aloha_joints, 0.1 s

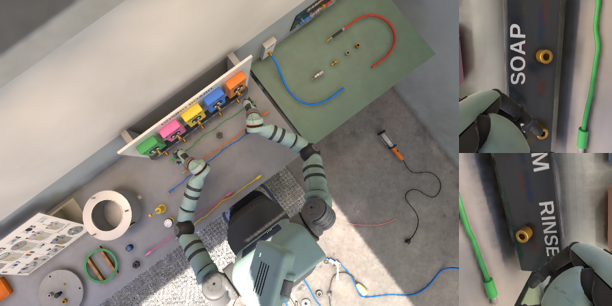R joints 41 43 -27 90 34 -93 46, 607 -359 75, 8 -56 -82, 100 6 5, 13, tips 13 21 104, 13 57 105, 5 37 63. L joints 55 17 -45 81 27 -110 62, 608 121 76, 18 62 -76, -98 20 -7, 13, tips 13 -21 104, 13 -57 105, 5 -37 62. Torso joints 245. Base. Camera 401 -82 1323, 6 -3 -100, -59 -80 -1
[0.966, 0.302, -0.792, 1.413, 0.472, -1.923, 1.074, 0.17, 0.013, -0.021, 0.104, 0.013, -0.057, 0.105, 0.005, -0.037, 0.062, 0.713, 0.742, -0.476, 1.572, 0.599, -1.618, 0.806, 0.17, 0.013, 0.021, 0.104, 0.013, 0.057, 0.105, 0.005, 0.037, 0.063, 0.245, 0.000, 0.000, 0.000]

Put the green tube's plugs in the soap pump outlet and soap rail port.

[0.986, 0.285, -0.808, 1.309, 0.455, -1.845, 1.070, 0.16, 0.013, -0.021, 0.104, 0.013, -0.057, 0.106, 0.005, -0.037, 0.062, 0.730, 0.719, -0.506, 1.488, 0.550, -1.544, 0.798, 0.17, 0.013, 0.020, 0.104, 0.013, 0.057, 0.105, 0.005, 0.037, 0.063, 0.245, 0.000, 0.000, 0.000]
